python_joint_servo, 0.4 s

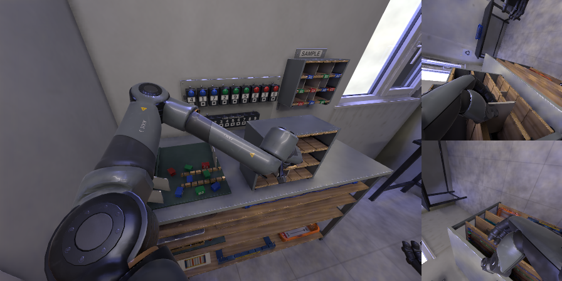R joints 28 73 -55 104 3 -18 -124, 676 -268 76, 86 49 12, 24 -20 -95, 40, tips 17 19 123, 26 75 125, 6 75 125, -15 75 121. L joints 99 75 -102 128 43 -57 44, 597 153 175, 35 44 -83, -78 62 0, 2, tips 16 -39 124, 24 -58 125, 6 -57 125, -14 -43 56. Torso joints 623. Base. Head 44 33. Camera 115 61 548, 61 58 -54, 69 -72 0
right.servo_j([0.482, 1.279, -0.957, 1.809, 0.047, -0.307, -2.171])
right.gripper.move(0.040)
right.move_thumb(0.017, 0.019, 0.123)
right.move_index(0.026, 0.075, 0.125)
right.move_middle(0.006, 0.075, 0.125)
right.move_ring(-0.015, 0.075, 0.121)
left.servo_j([1.723, 1.310, -1.783, 2.228, 0.750, -1.002, 0.769])
left.gripper.move(0.002)
left.move_thumb(0.016, -0.039, 0.124)
left.move_index(0.024, -0.058, 0.125)
left.move_middle(0.006, -0.057, 0.125)
left.move_ring(-0.014, -0.043, 0.056)
torso.move(0.623)
base.move(0.000, 0.000, 0.000)
head.move(0.763, 0.575)

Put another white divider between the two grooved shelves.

right.gripper.move(0.039)
right.move_thumb(0.017, 0.019, 0.124)
left.servo_j([1.724, 1.309, -1.783, 2.228, 0.749, -1.003, 0.770])
left.gripper.move(0.016)
left.move_thumb(0.016, -0.031, 0.123)
left.move_index(0.025, -0.064, 0.125)
left.move_middle(0.006, -0.063, 0.125)
left.move_ring(-0.014, -0.042, 0.061)
